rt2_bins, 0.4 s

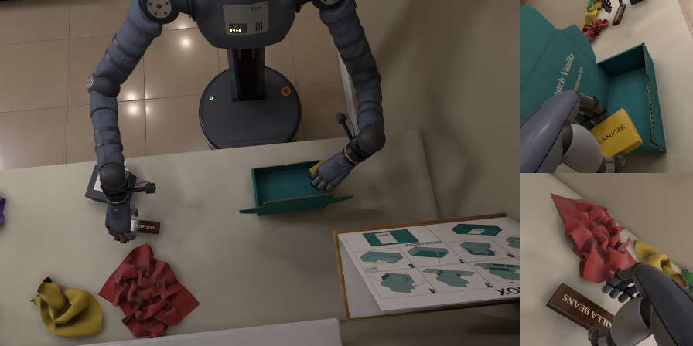R 625 -414 52, 4 -1 -100, 98 -18 4, 53, tips 15 13 124, 21 81 125, 4 81 125, -12 81 122, -27 83 109. L 532 198 109, 1 -3 -100, -48 87 -3, 51, tips 15 -12 124, 21 -78 126, 4 -78 125, -13 -78 121, -27 -74 109. Base. Camera 801 -30 1279, -24 2 -97, 10 100 0

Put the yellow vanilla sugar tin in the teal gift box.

0 128 128 128 128 128 128 114 128 128 128 128 128 128 128 128 128 128 128 128 128 128 128 137 58 129 128 127 69 158 128 128 128 128 128 128 128 128 128 128 128 128 128 128 128 128 128 128
